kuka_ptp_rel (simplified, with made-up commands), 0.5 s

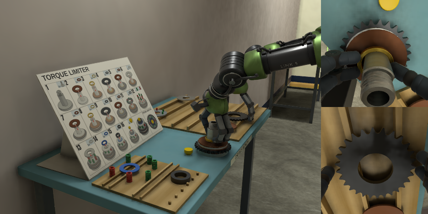R joints -33 -28 103 -32 -46 -127, 302 -127 32, 0 0 -100, -100 6 0, 116, tips 0 -67 145, 12 66 147, -12 66 146. L joints 1 -33 107 36 -45 121, 283 178 41, 2 -1 -100, 79 -62 2, 34, tips 0 26 129, 12 -26 131, -12 -26 131. Torso joints 838. Base. Camera 14 1018 392, 46 -85 -28, -88 -47 0

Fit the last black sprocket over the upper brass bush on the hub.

R: PTP_REL {A1 0.07, A2 0.08, A3 -0.26, A4 -0.05, A5 0.19, A6 0.05}
R: GRIP(99.2)
R: SET_thumb({thumb_x 0.0, thumb_y 11.9, thumb_z -0.1})
R: SET_index({index_x 0.0, index_y -11.0, index_z 0.0})
R: SET_middle({middle_x 0.0, middle_y -12.1, middle_z 0.0})
L: PTP_REL {A1 -0.23, A2 0.13, A3 -0.42, A4 0.06, A5 0.36, A6 0.01}
L: GRIP(19.4)
L: SET_thumb({thumb_x 0.0, thumb_y 7.1, thumb_z 3.1})
L: SET_index({index_x 0.0, index_y -5.6, index_z 1.2})
L: SET_middle({middle_x 0.0, middle_y -5.9, middle_z 2.0})
